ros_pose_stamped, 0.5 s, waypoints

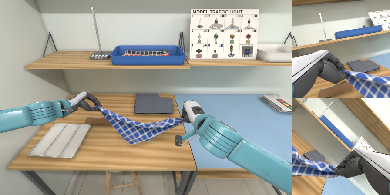R 530 -153 1071, 52 1 -85, 85 0 52, 0, tips 13 41 125, 20 50 125, 4 48 125. L 615 222 1054, 34 -55 -76, -94 -12 -33, 0, tips 16 -38 124, 21 -53 125, 4 -53 124. Base. Head 0 34. Camera 139 0 1433, 83 0 -56, 0 -100 0
right_pose: {position: {x: 0.5299, y: -0.1532, z: 1.0712}, orientation: {x: 0.679, y: 0.682, z: 0.194, w: 0.191}}
right_gripper: {position: 0.0000}
right_thumb: {thumb_x: 0.0131, thumb_y: 0.0408, thumb_z: 0.1251}
right_index: {index_x: 0.0199, index_y: 0.0498, index_z: 0.1253}
right_middle: {middle_x: 0.0038, middle_y: 0.0483, middle_z: 0.1247}
left_pose: {position: {x: 0.6150, y: 0.2223, z: 1.0544}, orientation: {x: 0.667, y: -0.660, z: 0.335, w: 0.084}}
left_gripper: {position: 0.0001}
left_thumb: {thumb_x: 0.0161, thumb_y: -0.0379, thumb_z: 0.1236}
left_index: {index_x: 0.0212, index_y: -0.0527, index_z: 0.1250}
left_middle: {middle_x: 0.0043, middle_y: -0.0533, middle_z: 0.1243}
base: {forward: 0.0000, left: 0.0000, turn_left: 0.000}
head: {pan: 0.001, tilt: 0.600}

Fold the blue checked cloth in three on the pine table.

right_pose: {position: {x: 0.5284, y: -0.1541, z: 1.0623}, orientation: {x: 0.679, y: 0.682, z: 0.194, w: 0.191}}
right_thumb: {thumb_x: 0.0165, thumb_y: 0.0583, thumb_z: 0.1188}
right_index: {index_x: 0.0198, index_y: 0.0395, index_z: 0.1211}
right_middle: {middle_x: 0.0041, middle_y: 0.0441, middle_z: 0.1226}
left_pose: {position: {x: 0.6160, y: 0.2260, z: 1.0625}, orientation: {x: 0.664, y: -0.669, z: 0.326, w: 0.070}}
left_gripper: {position: 0.0000}
left_thumb: {thumb_x: 0.0167, thumb_y: -0.0468, thumb_z: 0.1205}
left_index: {index_x: 0.0205, index_y: -0.0449, index_z: 0.1220}
left_middle: {middle_x: 0.0044, middle_y: -0.0514, middle_z: 0.1235}
base: {forward: -0.0001, left: 0.0000, turn_left: 0.000}
head: {pan: 0.003, tilt: 0.600}
